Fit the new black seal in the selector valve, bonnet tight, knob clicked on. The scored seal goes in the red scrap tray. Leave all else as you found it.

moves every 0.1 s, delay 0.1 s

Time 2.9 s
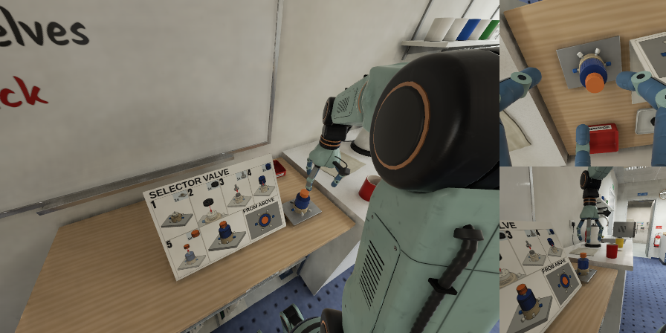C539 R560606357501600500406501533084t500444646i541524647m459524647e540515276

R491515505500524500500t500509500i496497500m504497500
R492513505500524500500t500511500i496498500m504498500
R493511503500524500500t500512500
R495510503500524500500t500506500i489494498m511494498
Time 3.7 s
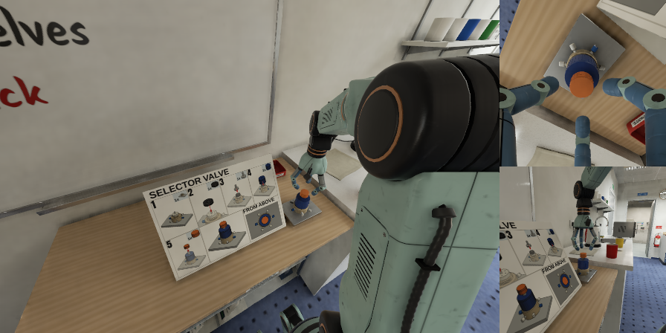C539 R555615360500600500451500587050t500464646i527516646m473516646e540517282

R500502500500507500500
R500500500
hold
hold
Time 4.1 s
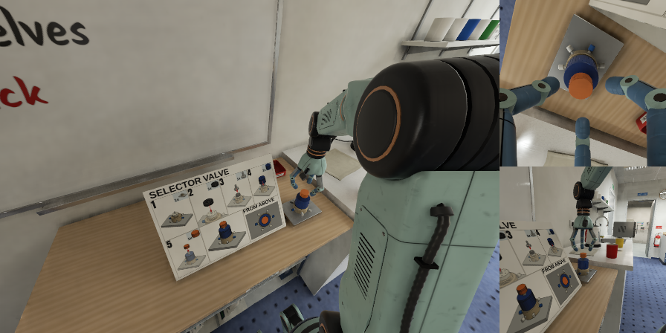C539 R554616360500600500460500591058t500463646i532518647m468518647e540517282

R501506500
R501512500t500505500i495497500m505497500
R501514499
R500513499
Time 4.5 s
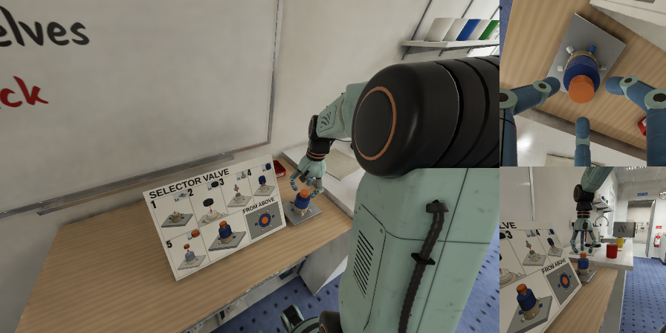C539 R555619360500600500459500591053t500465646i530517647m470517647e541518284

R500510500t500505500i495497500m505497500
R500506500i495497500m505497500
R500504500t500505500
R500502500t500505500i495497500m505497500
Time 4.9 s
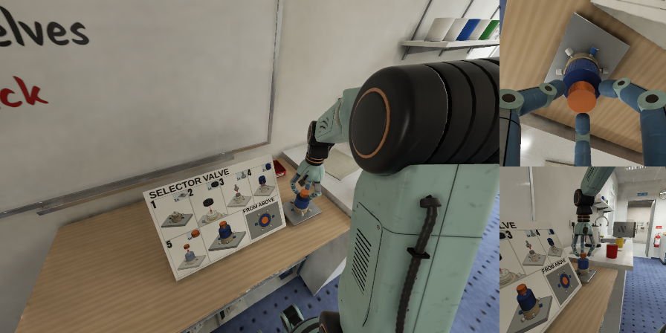C539 R555623360500600500459500591041t500471646i524514647m476514647e541518285

R500501500i495497500m505497500
Rt500504500i495497500m505497500
Rt500504500i495497500m505497500
Rt500505500i495497500m505497500
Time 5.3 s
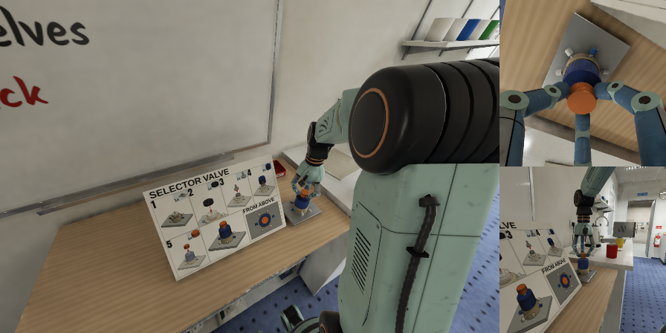C539 R555623360500600500459500591030t500476647i519511647m481511647e541519286

Rt500504498i494496497m506496497
Rt500514493i482489489m518489489
R500500500t500523487i471483479m529483479
R500497500500502500500t500526486i469483477m531482477
R500492500500504500500i470483478
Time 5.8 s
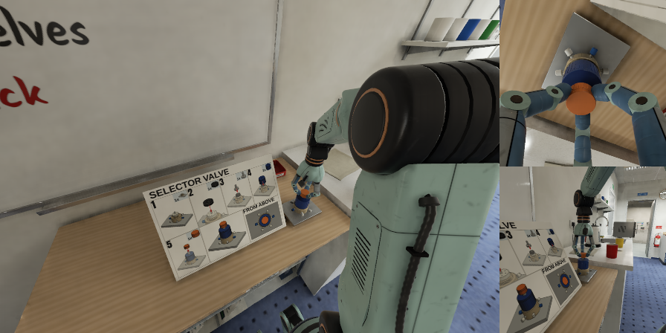C539 R555624360500600500460500592024t500478646i516509646m484510646e541519286

R500483500500512500500
R500480502500521500500t500524487m529482478
R499481515500528500500
R497487529500533500500
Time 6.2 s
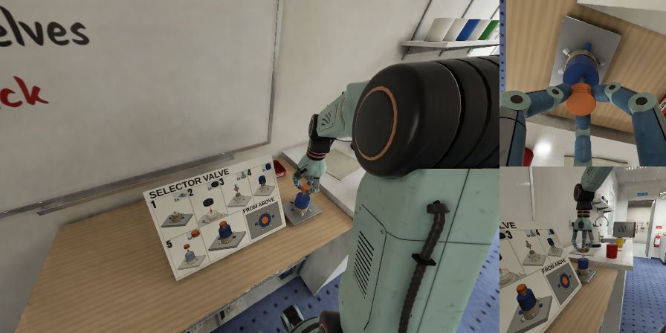C539 R555617362500600500483500598023t500479645i516510646m484510646e541518284

R496499543500534500500
R496512552500534500500
R495526552500535500500
R496537544500534499500
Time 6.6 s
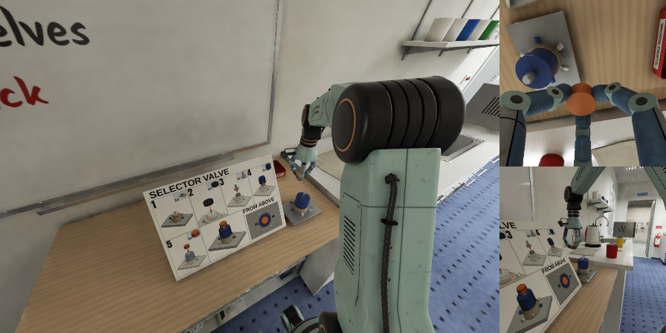C539 R553618381500600500534500594023t500479645i516510646m484510646e542524297

R497547531501535499500
R498553519501535500500
R499546508501534500500
R500537502501533499500
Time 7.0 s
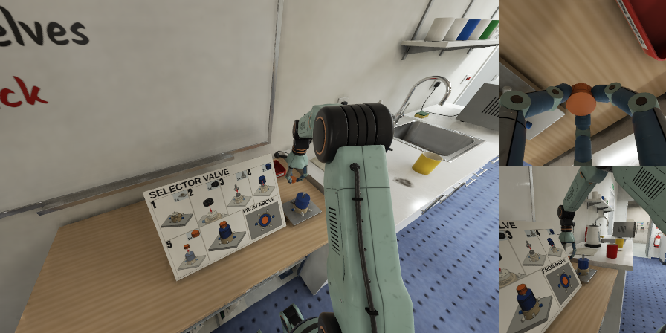C539 R552638393500600499577501563023t500479645i516510646m484510646e543537314

R500525499501527499500i472482479
R500515499501519500500
R500508500501510500500
R500505500500504500500
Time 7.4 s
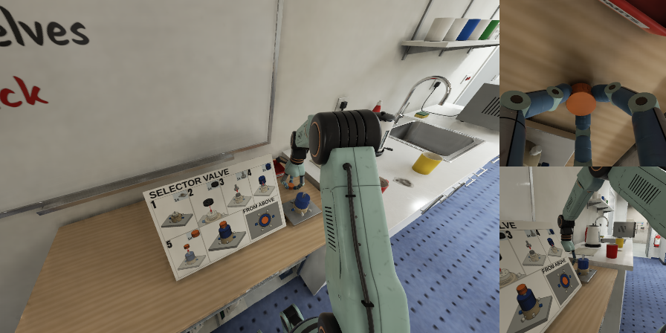C539 R552648393500600500595500532023t500479645i516509646m484510646e543541319

R500502500500501500500
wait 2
Rt500519491i478486485m522485485
R500499500t500507497i492495496m508495496
Rt500499500i501500500m499500500
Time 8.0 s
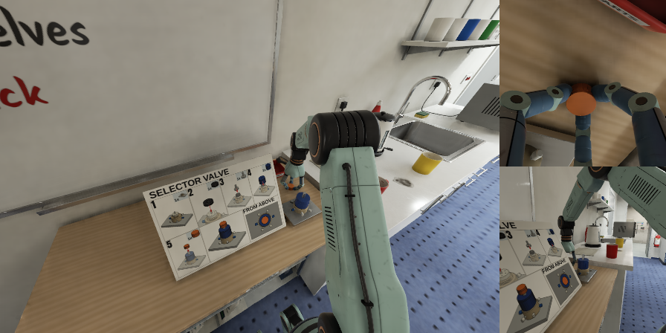C539 R552649393500600500595500530023t500478645i516509646m484510646e543542319

R500498500t500497500i502501500m498502500
R500496500500502500500t500495500i504502500m496502500
R500494500500506500500t500490500i510506500m490505500
R500487500500516500500i510506500m490505500
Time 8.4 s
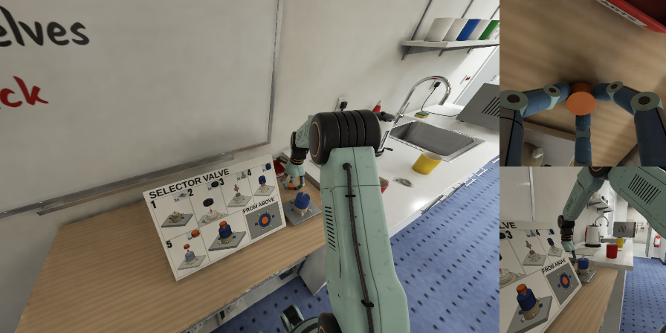C539 R552648393500600500596500529030t500475646i518511646m481511646e543541319

R500478500500527500500t500496501i507504501m493504501
R500465499500537500500
R501455495500543500500t500494500i507504500m493504500
R502452484500545499500t500489500i510506500m490506500
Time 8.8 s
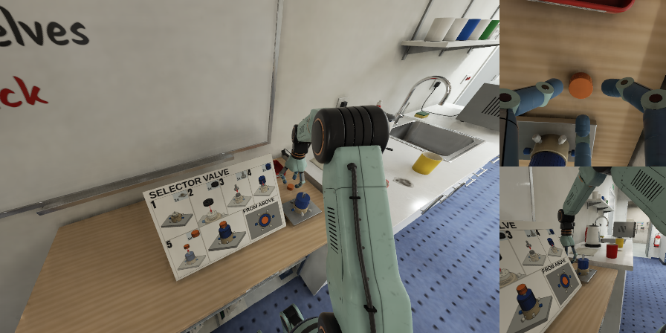C539 R552638393500600500600500491048t500468646i528516647m472516647e543538315

R502456472499544499500i509505500m491505500
R503466460499545500500
R505480452499545500500
R505491450499546500500
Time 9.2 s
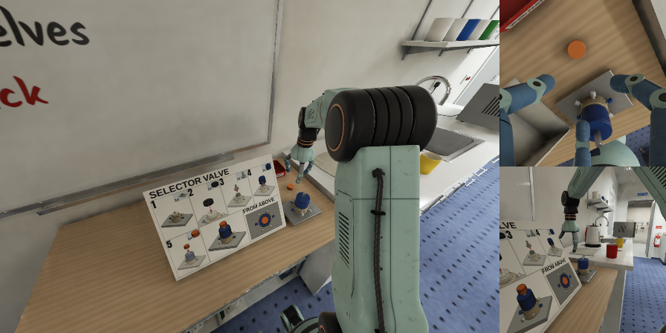C539 R553619382500600501571500430069t500457646i537521647m463521647e542526300

R504500454499544500500
R502505467499535500500
R501506481499525499500
R501504491499514499500
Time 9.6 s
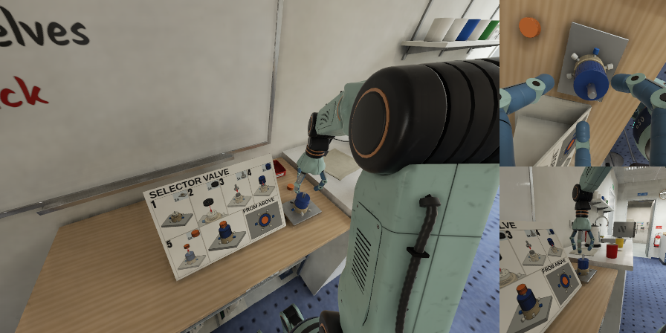C539 R555618363500600501515501401070t500457646i537522647m463522647e541518285

R500501497499504500500
R500500500
hold
R500501500
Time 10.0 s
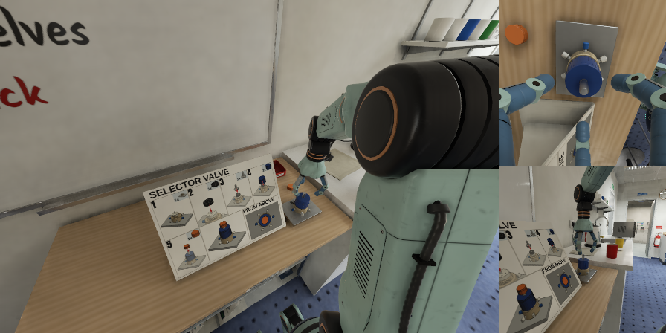C539 R555619360500600500503500400070t500457646i537522647m463522647e541518283

R501507500
R501513500
R501518500
R500521499
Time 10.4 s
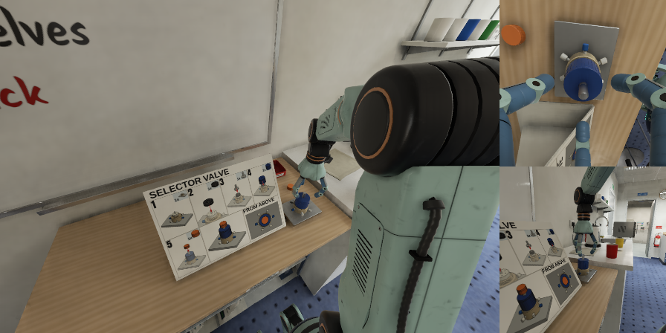C539 R555622360500600500503500400070t500457646i537522647m463522647e541518285

R500520499
R500515500t500505500i496497500m504497500
R500511500
R500507500t500505500i496497500m505497500
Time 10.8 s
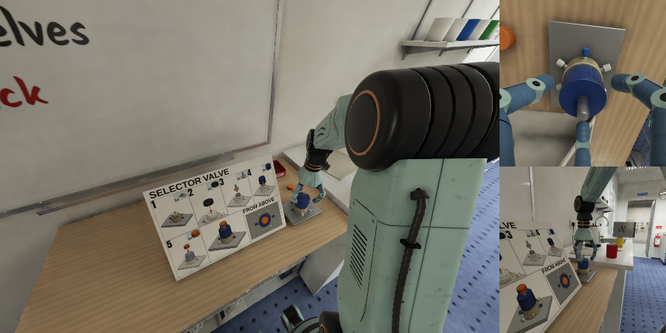C539 R555630360500600500503500400069t500458646i537521647m463521647e541520289

R500504500t500505500i495498500m505498500
R500502500t500505500i495498500m505498500
R500501500t500505500i495498500m505497500
Rt500505500i495497500m505497500
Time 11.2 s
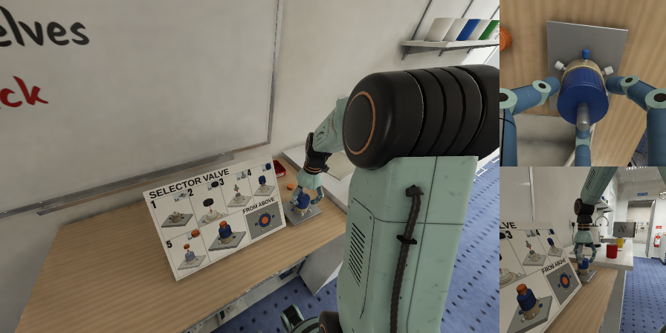C539 R555632360500600500503500400056t500464646i531518647m469518647e541520290

Rt500505500i496497500m505497500
Rt500501500i499499500m501499500
Rt500511496i486492494m515491494
Rt500521491i473484486m528484486
R500500500500498500500t500529486i465479478m536479477
R500499500500489500500i466480479
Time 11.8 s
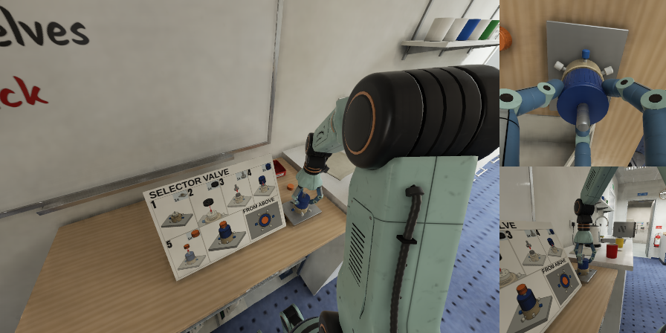C539 R555633360500600500503500400047t500469646i527516646m472516647e541520290

R500499500500476500500m535480478
R500499500500462500500m537482479
R499499500500451500500i469478480m537483479
R499499500500446501500
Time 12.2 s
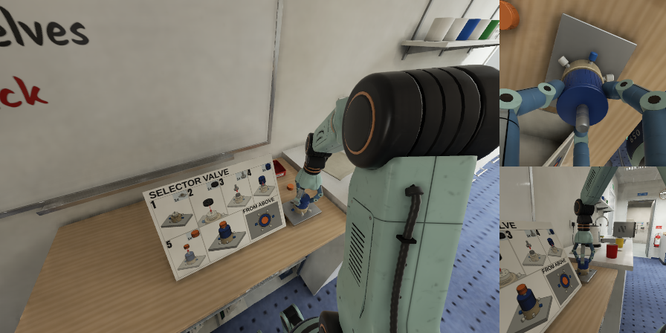C539 R555633360500600500537500407046t500470646i525517646m471514646e541520290

R500499500500445501500
R500499500500445500500
R500499500500445500500
R501499500500447501500
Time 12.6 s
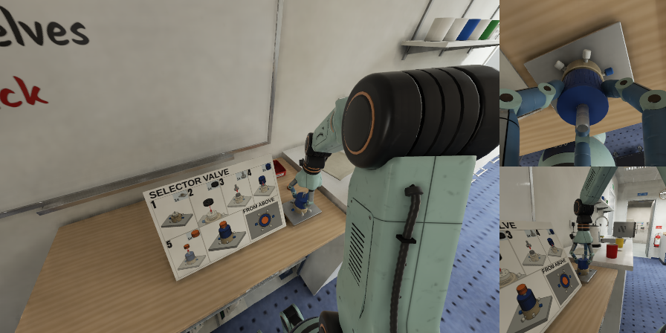C539 R555633360501600500594499465046t500470646i526516646m472516646e541520290

R501499500500446501500
R501499500500445501500
R501499500500446501500
R501499500500446501500
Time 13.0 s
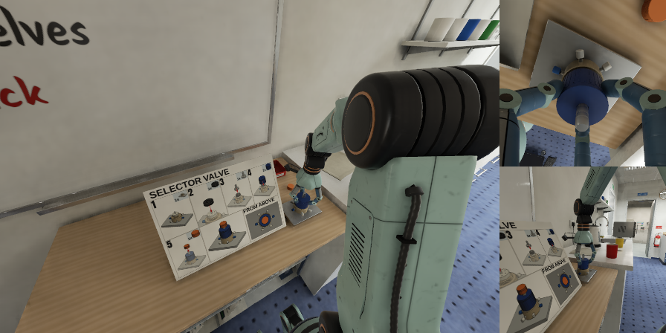C539 R555633360500600500589500545046t500469646i526515646m473515646e541520290

R501499500500446501500
R501499500500446501500
R501499500500445500500
R501499500500446500500
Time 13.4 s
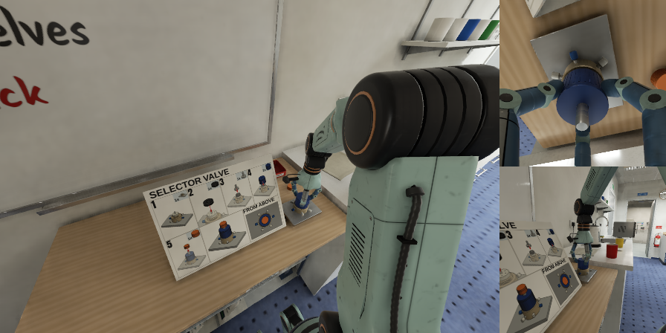C539 R555633360500600500526500597046t500469646i527515646m473516646e541520290

R500499501500446501500
R500499501500446501500
R501499501500446500500
R500499501500446500500
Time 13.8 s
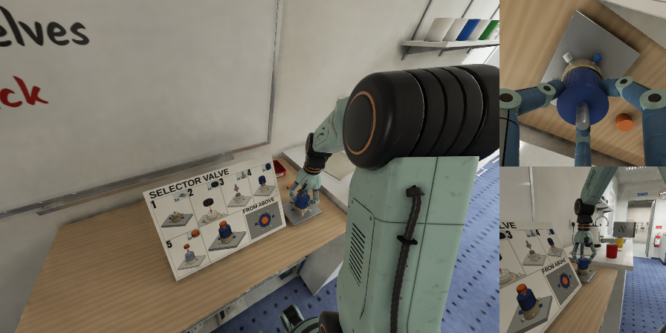C539 R555632360500600500446499584046t500469646i527515646m474516646e541520290

R500499500500445500500i465481479m533480479
R500499500500445501500
R500499501500445501500
R500499501500446500500
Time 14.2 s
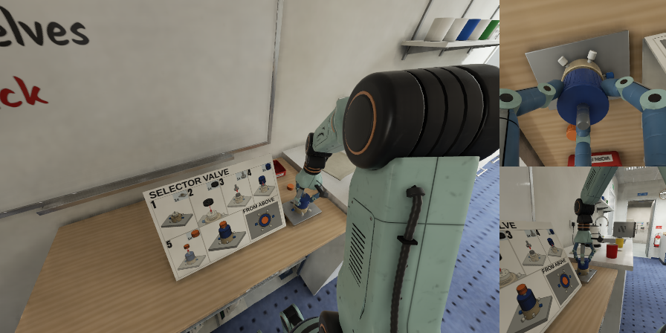C539 R555632360500600500401500517046t500469646i527515646m473516646e541520290

R500499500500445500500
R500499500500445500500
R500499500500448501500
R500499500500456501500
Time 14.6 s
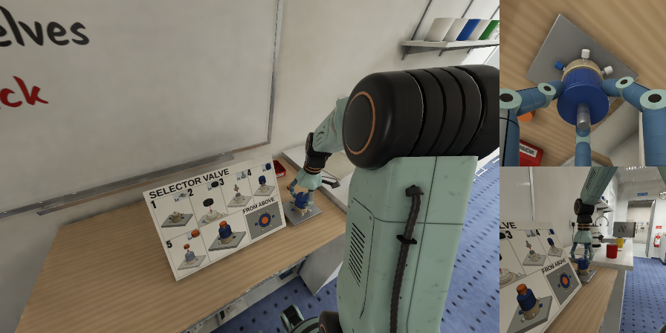C539 R555632360500600500421500439046t500470646i527515646m473516646e541520290

R500499500500467500500t500521491i473485486m527484486
R500499500500482500500t500507498i490494497m510494497
R500498500500496500500t500499500i501500500m499500500
R500498500500511500500t500497500i503501500m498501500
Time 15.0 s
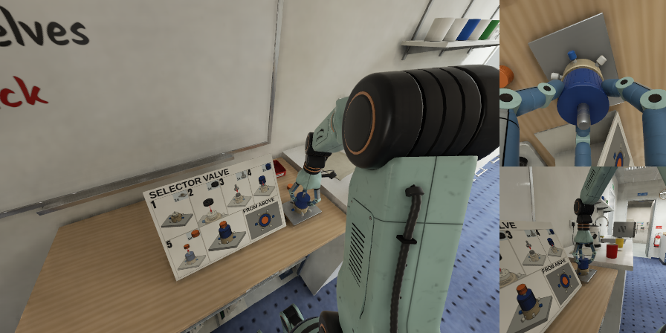C539 R555632360500600500461500408046t500469646i527516646m473516646e541520290

R500499500500525500500t500495500i504502500m496502500
R500500500500539500500t500491500i507505500m493504500
R500500500500550500500t500493501i506504500
R500500500500554499500i504503500m496502500
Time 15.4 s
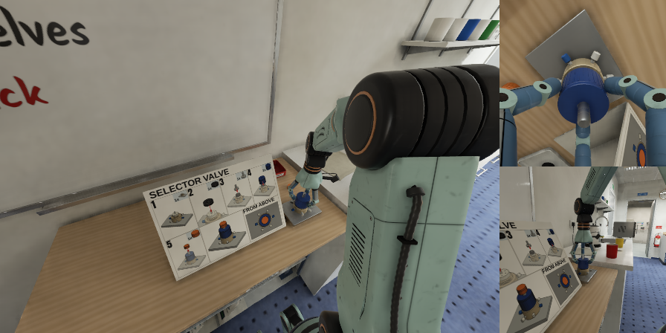C539 R555632360500600500431500428057t500463646i532518647m469518647e541520290

R500500500500556499500i501501500
R500500500500556500500
R500500500500555500500
R500500500499556500500
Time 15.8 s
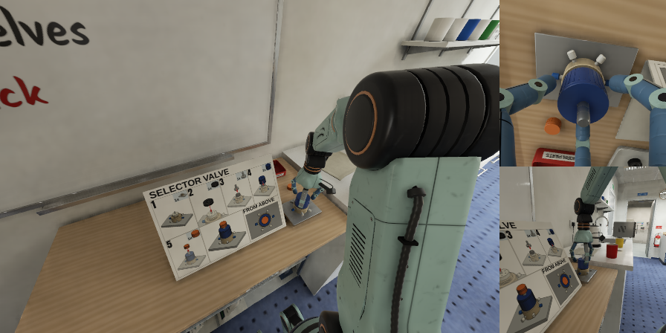C539 R555632360500600500400500503065t500459647i535520647m465520647e541520289

R500500500499556500500
R500500500500556499500
R500500500500556499500
R500500500500555500500
